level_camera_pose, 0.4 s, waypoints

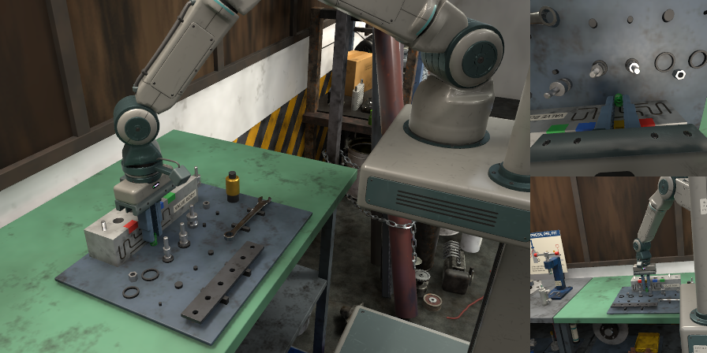R -210 515 734, 1 100 0, -45 0 -89, 13. Base. Camera 556, 0 47 88, 100 0 0
R447629434501600500455500411013 B500500500

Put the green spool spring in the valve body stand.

R447622434501600500455500411000
